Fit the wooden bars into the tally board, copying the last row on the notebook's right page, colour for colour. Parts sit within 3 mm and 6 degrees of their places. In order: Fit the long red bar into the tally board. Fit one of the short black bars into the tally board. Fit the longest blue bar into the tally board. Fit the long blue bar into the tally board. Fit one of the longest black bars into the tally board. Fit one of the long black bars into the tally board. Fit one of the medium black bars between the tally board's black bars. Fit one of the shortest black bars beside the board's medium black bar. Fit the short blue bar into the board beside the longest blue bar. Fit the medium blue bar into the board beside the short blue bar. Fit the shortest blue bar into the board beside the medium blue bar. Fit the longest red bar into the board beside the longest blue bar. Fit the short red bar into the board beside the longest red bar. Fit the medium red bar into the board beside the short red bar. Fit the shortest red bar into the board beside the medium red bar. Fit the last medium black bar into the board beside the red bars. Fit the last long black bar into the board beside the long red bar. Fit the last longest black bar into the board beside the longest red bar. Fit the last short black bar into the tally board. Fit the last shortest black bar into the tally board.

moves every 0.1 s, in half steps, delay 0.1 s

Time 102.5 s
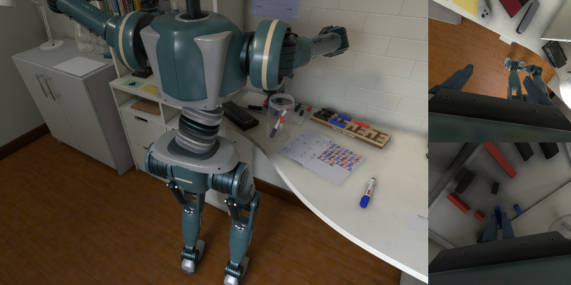C539 R556678536500600500550500414010e594585482 L431602545501600500593500463110e366545505

R561476472500494500500
R583472461500490500500
R596482454498490500500e550476429
R600494453498490500500e542484431
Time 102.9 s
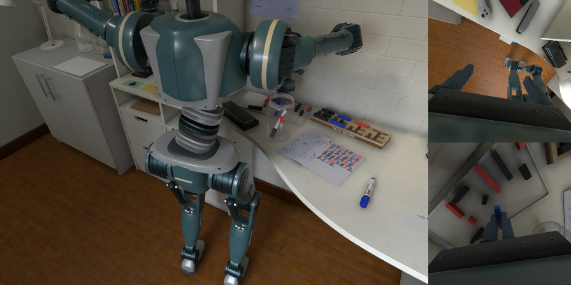C539 R570673529500600501555501416010e604581470 L431602545501600500593499463110e366546505

R600500453500490500500e536488432
R600500453500490498500
R600500453500490498500
R600502453500490500500
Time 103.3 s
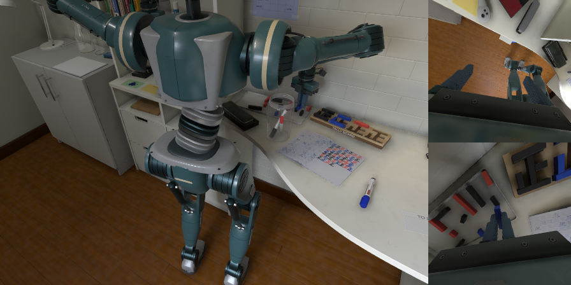C539 R591672519500600500561500421010e611579455 L431602545501600500593499463110e366546505

R600504453500490500500
R598506453498490498500
R596510454498490498500e508498461
R591510459500490500500
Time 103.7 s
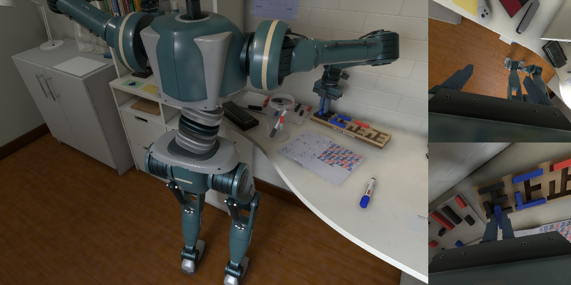C539 R613673509500600500567500425010e613580443 L431602545501600500593500463110e366546505

R569506468500492500500
R541506480
R519506492500498498500
R506506499
